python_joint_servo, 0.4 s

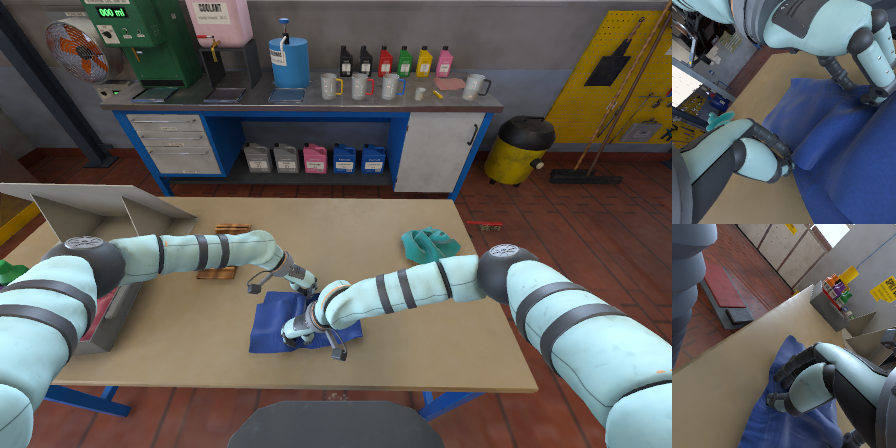R joints 64 21 -96 93 64 -35 18, 305 88 864, 0 0 -100, 4 100 0, 17, tips 13 24 105, 18 53 106, 4 54 106. L joints 62 40 -90 78 126 -42 -56, 429 84 865, 0 1 -100, 8 100 1, 0, tips 13 -39 102, 18 -48 106, 3 -36 101. Torso joints 372. Base. Head 0 45. Camera 85 1 1505, 69 0 -72, 0 -100 0
right.servo_j([1.108, 0.367, -1.674, 1.631, 1.117, -0.616, 0.320])
right.gripper.move(0.017)
right.move_thumb(0.013, 0.024, 0.105)
right.move_index(0.018, 0.053, 0.106)
right.move_middle(0.004, 0.054, 0.106)
left.servo_j([1.089, 0.694, -1.579, 1.364, 2.204, -0.732, -0.985])
left.gripper.move(0.000)
left.move_thumb(0.013, -0.039, 0.102)
left.move_index(0.018, -0.048, 0.106)
left.move_middle(0.003, -0.036, 0.101)
torso.move(0.372)
base.move(0.000, 0.000, 0.000)
head.move(0.001, 0.785)

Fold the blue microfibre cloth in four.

right.servo_j([1.105, 0.364, -1.676, 1.625, 1.115, -0.614, 0.317])
right.gripper.move(0.000)
right.move_thumb(0.016, 0.053, 0.093)
right.move_index(0.017, 0.034, 0.098)
right.move_middle(0.004, 0.044, 0.101)
left.servo_j([1.088, 0.693, -1.579, 1.362, 2.204, -0.732, -0.987])
left.move_thumb(0.018, -0.069, 0.083)
left.move_index(0.015, -0.020, 0.091)
left.move_middle(0.005, -0.033, 0.099)
